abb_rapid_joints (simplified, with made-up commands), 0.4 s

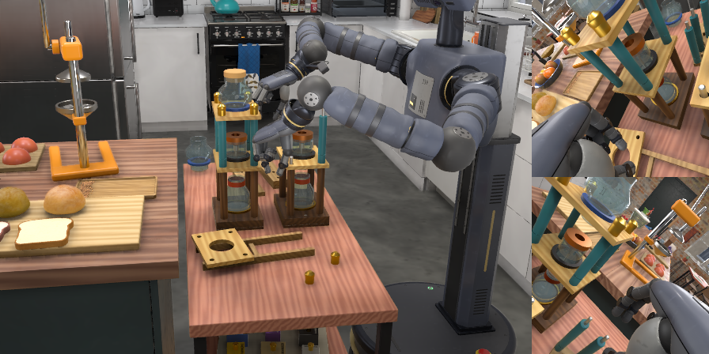R joints 107 31 -97 114 -126 71 -102, 560 -30 232, 25 4 -97, 94 22 25, 39, tips 15 20 124, 24 74 125, 6 74 125, -10 40 66, -21 39 59. L joints 75 56 -54 83 89 -76 -17, 610 320 202, 0 0 -100, -76 65 0, 7, tips 15 -31 124, 16 -62 125, 7 -43 74, -10 -40 66, -22 -39 60. Torso joints 588. Base. Camera 865 1621 699, -17 -92 -36, -98 18 0
T_ROB_R: MoveAbsJ [106.9,31.4,-96.8,114.0,-126.4,71.1,-101.6], v10, fine, tool0;
T_ROB_R: g_MoveTo 39.4;
T_ROB_R: Set_thumb [14.8,19.8,123.9];
T_ROB_R: Set_index [24.0,74.1,125.4];
T_ROB_R: Set_middle [6.4,74.2,125.2];
T_ROB_R: Set_ring [-10.2,40.2,65.7];
T_ROB_R: Set_little [-21.1,39.2,59.4];
T_ROB_L: MoveAbsJ [74.7,56.2,-54.3,83.3,89.2,-75.9,-17.3], v10, fine, tool0;
T_ROB_L: g_MoveTo 6.7;
T_ROB_L: Set_thumb [15.4,-30.9,124.2];
T_ROB_L: Set_index [15.9,-61.9,125.5];
T_ROB_L: Set_middle [6.5,-43.3,73.9];
T_ROB_L: Set_ring [-10.0,-40.1,65.8];
T_ROB_L: Set_little [-21.5,-38.7,59.9];
Set_torso [588.4];
Set_base [0.0,0.0,0.0];

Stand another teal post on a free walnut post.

T_ROB_R: MoveAbsJ [102.1,41.3,-99.9,113.8,-132.3,64.0,-105.3], v300, fine, tool0;
T_ROB_R: Set_thumb [15.0,20.1,123.9];
T_ROB_R: Set_index [24.0,73.9,125.4];
T_ROB_R: Set_middle [6.6,74.9,125.3];
T_ROB_R: Set_ring [-10.2,40.0,65.7];
T_ROB_R: Set_little [-21.4,39.2,58.8];
T_ROB_L: MoveAbsJ [74.6,56.2,-54.3,83.3,89.2,-75.9,-17.3], v10, fine, tool0;
T_ROB_L: g_MoveTo 6.9;
T_ROB_L: Set_thumb [15.5,-31.1,124.2];
T_ROB_L: Set_index [15.8,-61.1,125.5];
T_ROB_L: Set_middle [5.7,-43.4,73.8];
T_ROB_L: Set_ring [-10.1,-40.1,65.8];
T_ROB_L: Set_little [-21.3,-38.6,59.9];
